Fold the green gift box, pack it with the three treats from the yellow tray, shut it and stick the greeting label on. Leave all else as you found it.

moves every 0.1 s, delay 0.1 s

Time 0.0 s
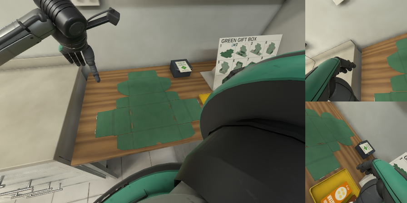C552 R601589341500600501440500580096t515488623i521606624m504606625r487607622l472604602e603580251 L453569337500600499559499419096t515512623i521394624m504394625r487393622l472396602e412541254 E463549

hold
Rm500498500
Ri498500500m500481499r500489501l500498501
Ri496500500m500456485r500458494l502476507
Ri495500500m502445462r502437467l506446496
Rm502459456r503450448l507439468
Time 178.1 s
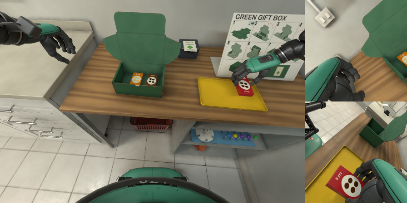C555 R605599345500600500400500509051t516512625i521579626m504579625r487578621l473575609e620552265 L430564344503598521485522404028t515475624i521432626m504431625r488430622l473429609e376532239 E500549

R444490507500501500500
R444490507e493502509
R445490507e491502513
R446490507e489503515
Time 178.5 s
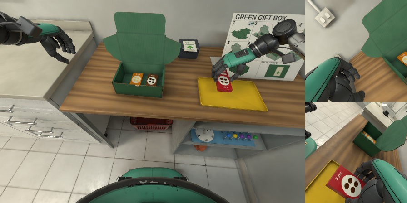C555 R581595348501600500400501510051t516512625i521579626m504579625r487578621l473575609e618554268 L430564344503598521485522404028t515475624i521432626m504431625r488430622l473429609e376532240 E500549

R444491507e485506517
R444489508e483504519
R445490507501501501500e481503520
R446491507e479502521
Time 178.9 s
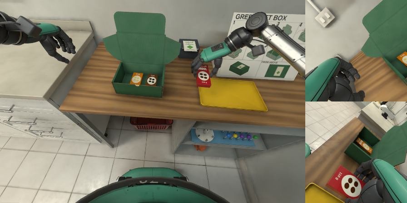C555 R558591351501600500401501510051t516512625i521579626m504579625r487578621l473575609e612555275 L430564344503598521485522404028t515475624i521432626m504431625r488430622l473429609e376532239 E500549

R446491507t499511499m500497500
R446494508500500500500
R446495509
R446497509
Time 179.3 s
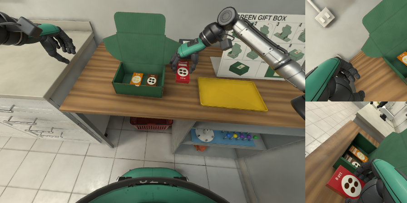C555 R534589355500600500401500511051t516512625i521579626m504579626r487578621l473575609e602556284 L430564344503598521485522404028t515475624i521432626m504431625r488430622l473429609e376532240 E500549

R448498509
R448499508
R448498509501501500500e464494517
R451499508e465492515
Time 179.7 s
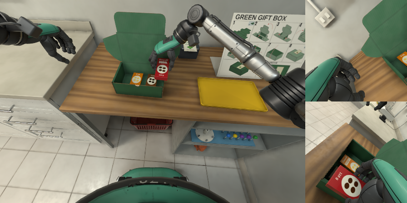C555 R512588359500600499401500511051t515512625i521579626m504579626r487578621l473575609e587556293 L430564344503598521485522404028t515475624i521432626m504431625r488430622l473429609e376532240 E500549

R470499505
R489499502
R501499500
hold
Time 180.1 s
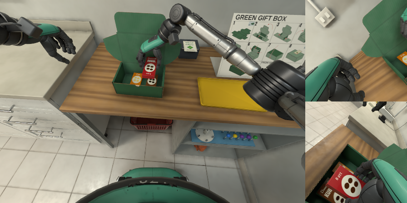C555 R501588361500600500401500512051t515512625i521579626m504579626r487578621l473575609e577554297 L430564344503598521485522404028t515475624i521432626m504431625r488430622l473429609e376532240 E500549

R501503499
R500520499
R500538498
R500543499
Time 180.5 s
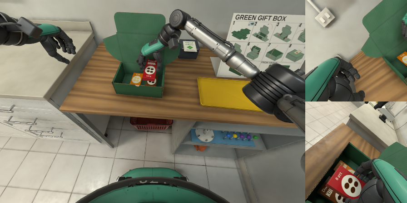C555 R501594360500600500401500512051t515512625i521579626m504579626r487578621l473575609e577556297 L430564344503598521485522404028t515475624i521432626m504431625r488430622l473429609e376532240 E500549

R500537500
R501528501
R501519501
R500509501
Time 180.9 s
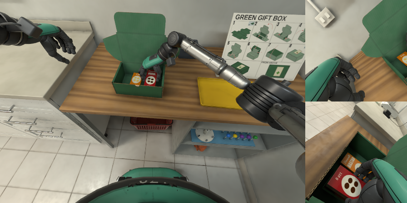C555 R501609361500600500401500512051t515512625i521579626m504579626r487578621l473575609e575562294 L430564344503598521485522404028t515475624i521432626m504431625r488430622l473429609e376532239 E500549

hold
hold
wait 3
R500498500
hold
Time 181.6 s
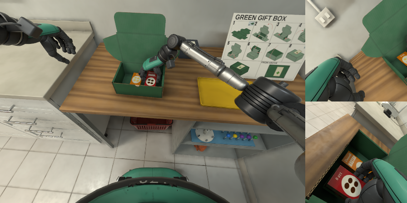C555 R501610361500600500401500512051t515512625i521579626m504579626r487578621l473575609e575563294 L430564344503598521485522404028t515475624i521432626m504431625r488430622l473429609e376532240 E500549

hold
Rt498511499m501497499r501498500
hold
Rt499508499i500496499
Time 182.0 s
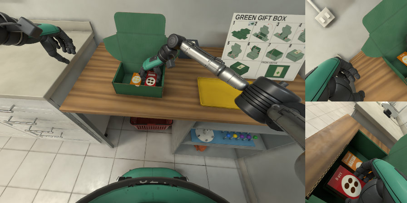C555 R501610361500600500401500512051t515512625i521579626m504579625r487578622l473575609e575563294 L430564344503598521485522404028t515475624i521432626m504431625r488430622l473429609e376532240 E500549

Rt500503500i500499500m500499500r500499500
Rt501500500i500501500m499500500r499500500l500501500
Rt501499500i500502500m499502500r499501500l500502500
Rt501499500i500502500m500502500r500502500l500503500
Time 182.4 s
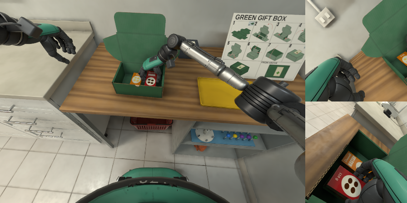C555 R501610361500600500401500512053t515511625i521580626m504579625r487579622l473576609e575563294 L430564344503598521485522404028t515475624i521432626m504431625r488430622l473429609e376532240 E500549

Rt500498500i500503500m500503500r500503500l500503500
Rt500495500i500505500m500506500r500507500l500507500
Rt500497500l500510500
hold
